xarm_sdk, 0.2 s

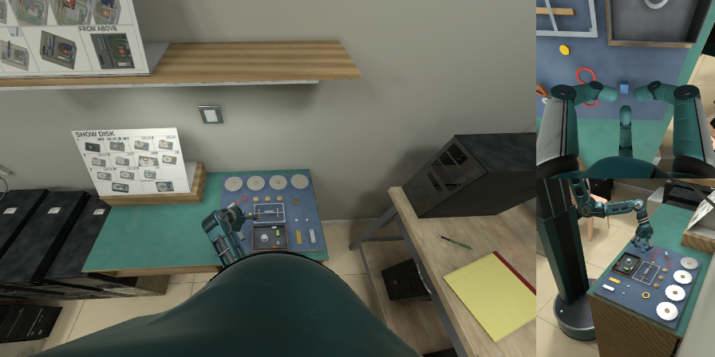R 395 185 914, 0 0 -100, -95 32 -1, 25, tips 0 -21 136, 18 10 137, -18 10 136. Base. Head 7 54. Camera 103 9 1730, 58 7 -81, 12 -99 0
arm.set_servo_cartesian([395.4, 185.0, 914.2, -179.7, -0.1, -108.7])
arm.set_gripper_position(145)
arm.move_thumb(0.0, -21.4, 136.0)
arm.move_index(18.0, 10.4, 136.6)
arm.move_middle(-17.9, 10.3, 136.4)
base.move(0.0, 0.0, 0.0)
head.move(7.0, 54.0)

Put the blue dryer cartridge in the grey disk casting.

arm.set_servo_cartesian([394.5, 194.0, 914.9, -180.0, 0.2, -108.9])
arm.set_gripper_position(146)
arm.move_thumb(0.0, -21.8, 136.0)
arm.move_index(18.1, 10.3, 136.3)
arm.move_middle(-18.0, 10.5, 136.1)
base.move(-0.1, 0.0, 0.0)
